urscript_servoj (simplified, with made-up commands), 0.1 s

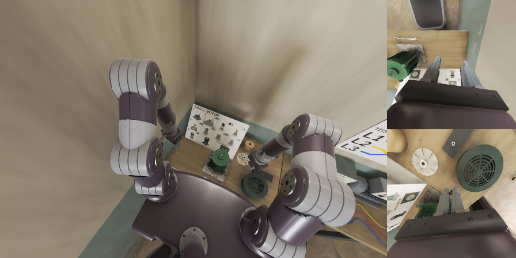R joints 2 32 43 98 -3 7 -133, 381 -202 166, 1 -1 -100, -72 -69 0, 9. L joints 18 4 32 129 -1 15 -34, 284 263 298, -1 0 -100, 28 96 0, 50. Torso joints 905. Base. Camera 8 27 949, 52 22 -83, 38 -92 0
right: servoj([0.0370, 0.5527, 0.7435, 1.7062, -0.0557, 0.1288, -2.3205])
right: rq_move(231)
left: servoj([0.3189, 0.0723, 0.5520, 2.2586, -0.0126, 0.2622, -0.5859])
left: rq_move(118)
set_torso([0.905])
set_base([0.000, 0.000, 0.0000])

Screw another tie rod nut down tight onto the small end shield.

right: servoj([-0.1161, 0.4224, 0.7352, 1.8276, 0.0142, 0.1495, -2.5769])
right: rq_move(254)
left: servoj([0.3198, 0.0717, 0.5514, 2.2590, -0.0080, 0.2618, -0.5914])
set_base([0.000, 0.000, 0.0001])
